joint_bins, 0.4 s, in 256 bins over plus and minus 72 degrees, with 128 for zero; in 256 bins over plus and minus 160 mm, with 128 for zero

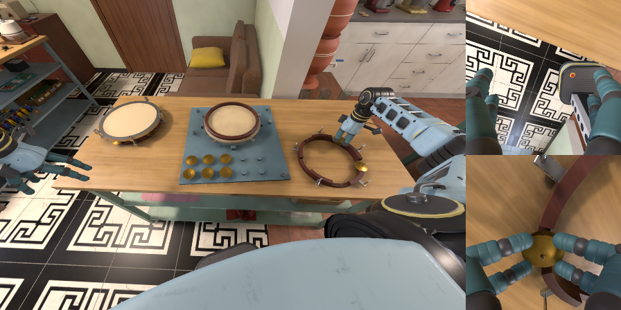R joints 35 76 -41 64 -98 81 38, 412 -614 17, -1 0 -100, -56 83 0, 18, tips 19 -17 108, 19 17 108, -19 20 110, -19 -21 110. L joints 111 73 -111 99 -84 89 -65, 461 386 153, 0 0 -100, 0 -100 0, 112, tips 19 66 131, 19 -66 131, -19 -66 131, -19 66 131. Torso joints 680. Base. Head -18 54. Camera 122 -23 549, 55 -17 -82, -30 -95 0

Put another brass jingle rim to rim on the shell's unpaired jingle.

128 128 128 128 128 128 128 7 128 128 128 128 128 128 128 128 128 128 128 128 128 128 128 128 128 128 128 255 128 128 128 128 128 128 128 128 128 128 128 128 128 128 128 128 128 128
